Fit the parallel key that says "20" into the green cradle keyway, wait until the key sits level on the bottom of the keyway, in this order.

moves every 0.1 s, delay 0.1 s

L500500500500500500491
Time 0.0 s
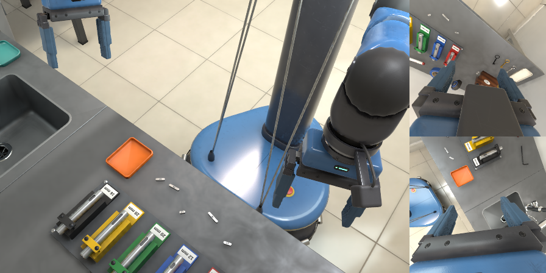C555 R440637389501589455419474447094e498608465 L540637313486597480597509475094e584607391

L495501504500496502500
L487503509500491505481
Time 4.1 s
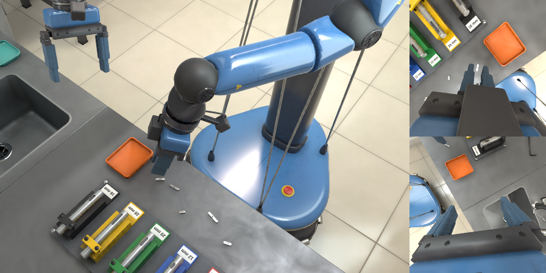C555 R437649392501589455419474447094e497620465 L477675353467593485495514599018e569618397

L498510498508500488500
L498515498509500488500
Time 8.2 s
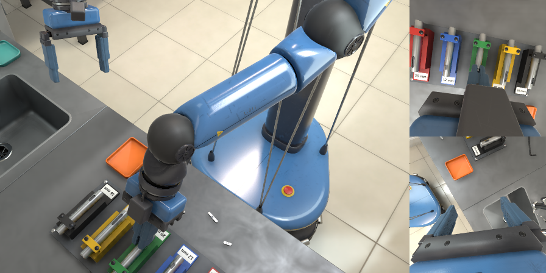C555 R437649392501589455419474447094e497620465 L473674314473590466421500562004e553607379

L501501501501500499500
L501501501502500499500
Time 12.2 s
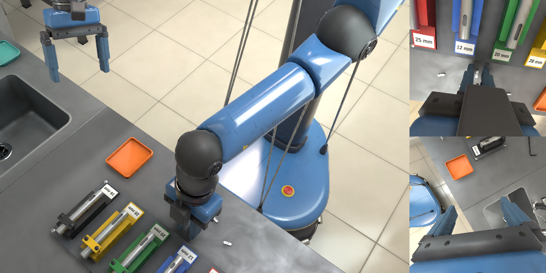C555 R437649392501589455419474447094e497620465 L494686325491599489421500562020e559610380

hold
hold
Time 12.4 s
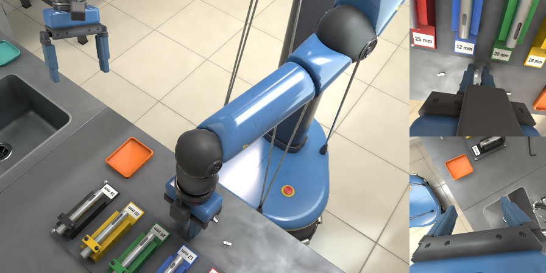C555 R437649392501589455419474447094e497620465 L494686325491599489421500562020e560611381

hold
L501499500
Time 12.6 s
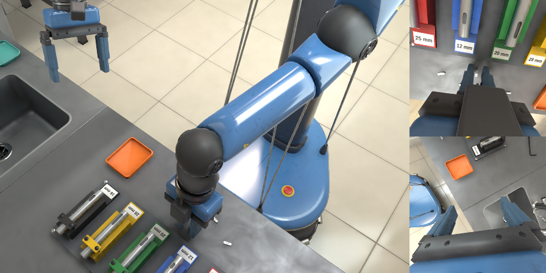C555 R437649392501589455419474447094e497620465 L494686325491599489421500562020e560611381

L501499501500500500480
L501499501
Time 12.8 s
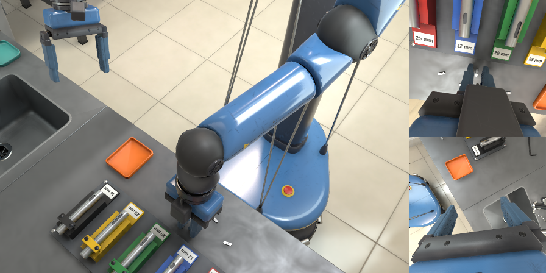C555 R437649392501589455419474447094e497620465 L494685325491599489421500562020e560611381

hold
hold
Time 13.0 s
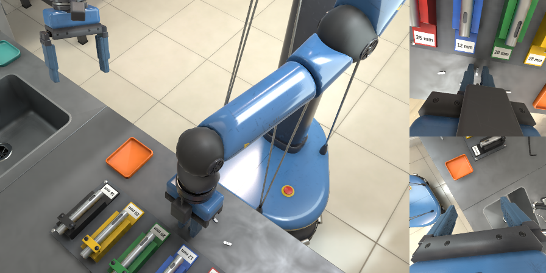C555 R437649392501589455419474447094e497620465 L494685325491599489421500562004e560611381

hold
hold
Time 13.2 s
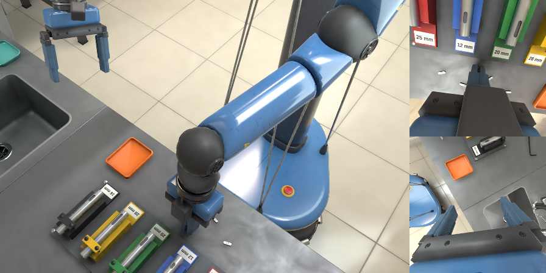C555 R437649392501589455419474447094e497620465 L494685325491599489421500562004e560611381

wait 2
L499492500499500501500
L498483499498500503500
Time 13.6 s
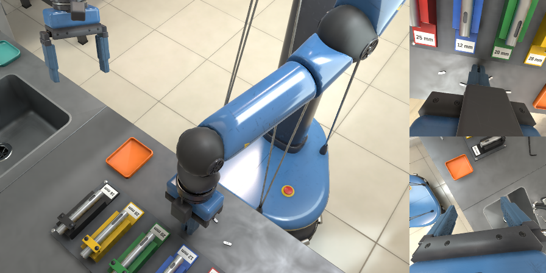C555 R437649392501589455419474447094e497620465 L494685325491599489421500562004e560611381

L492473496495500506500
L484467491491500509500
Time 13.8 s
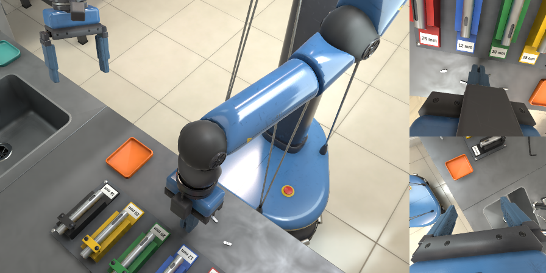C555 R437649392501589455419474447094e497620465 L493680325488598486421499562004e562612382

L475470487489500511500
L468479483488500512500
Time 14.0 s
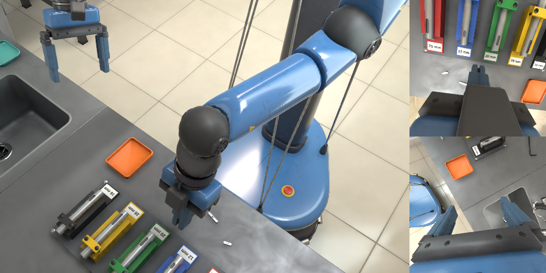C555 R437649392501589455419474447094e497620465 L489673322481596479422498562004e563613384

L466489482490500509500
L469497484492500505500
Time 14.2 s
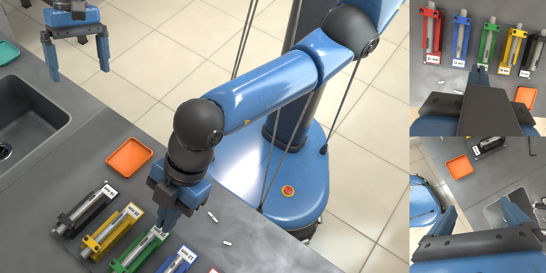C555 R437649392501589455419474447094e497620465 L482669318473592470422497562004e562613384

L476502488495500501500
L485504493498500499500
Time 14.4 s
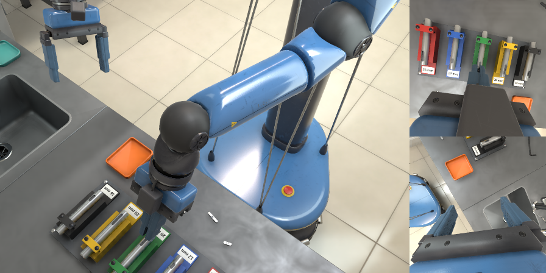C555 R437649392501589455419474447094e497620465 L475669315471589466422499562004e558610382

L494502497
L499500499
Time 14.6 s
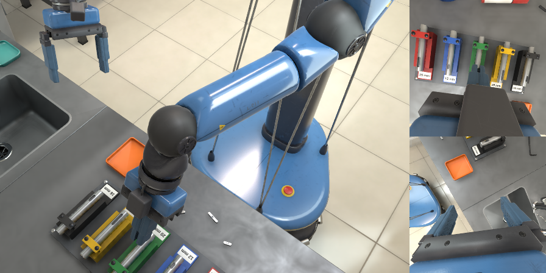C555 R437649392501589455419474447094e497620465 L472670314472589465422500562004e554608380

hold
hold
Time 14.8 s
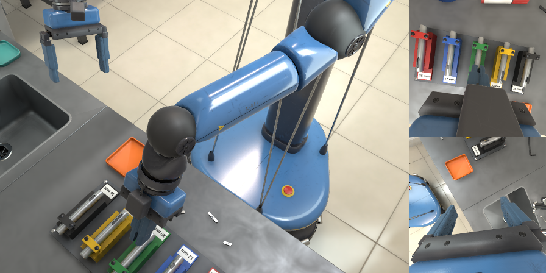C555 R437649392501589455419474447094e497620465 L472670314472589465422500562004e554608380

L501507500500500499500
L501513500
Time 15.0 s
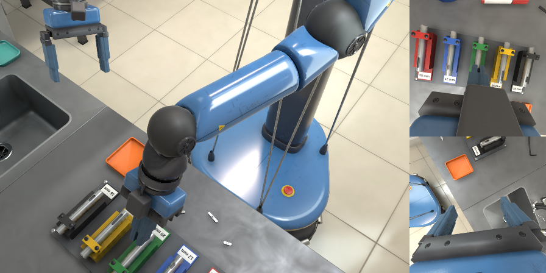C555 R437649392501589455419474447094e497620465 L472670313472589465422500562004e554608380

L500511500501500499500
L500506501
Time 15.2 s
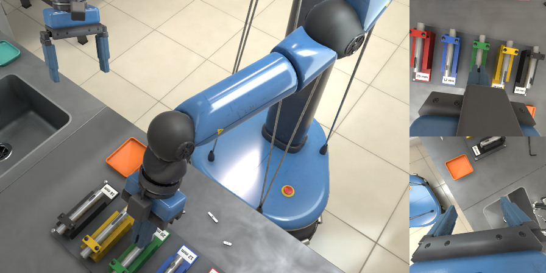C555 R437649392501589455419474447094e497620465 L473673313473590465422500562004e553607380

L501503501
L501502501501500500500
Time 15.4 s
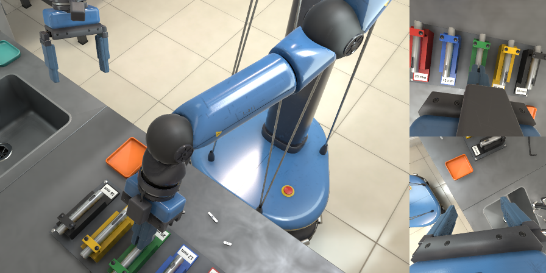C555 R437649392501589455419474447094e497620465 L473675314473590466422500562004e553607379

L501501501501500499500
L501500501502500498500
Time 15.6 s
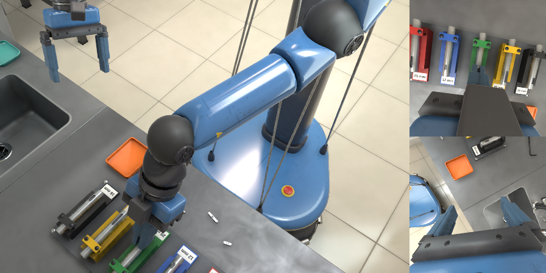C555 R437649392501589455419474447094e497620465 L473675314473590466422500562004e553606379

L501501501503500497500
L500501500504500496500
